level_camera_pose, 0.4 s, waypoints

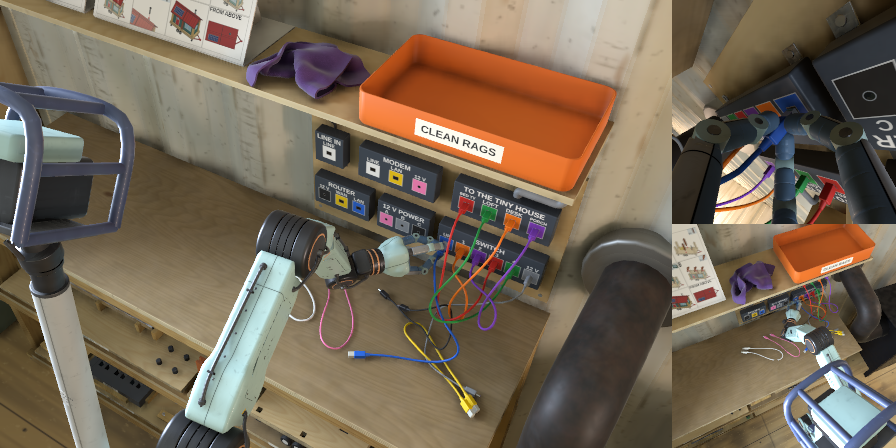R 236 1156 1103, 94 9 34, -7 -90 42, 8, tips 0 -14 146, 8 4 145, -11 7 146. Base. Camera 1298, 0 70 72, 100 0 0
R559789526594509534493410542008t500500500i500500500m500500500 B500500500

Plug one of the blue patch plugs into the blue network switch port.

R560789526594509534493410542000t500506497i496497497m507493496
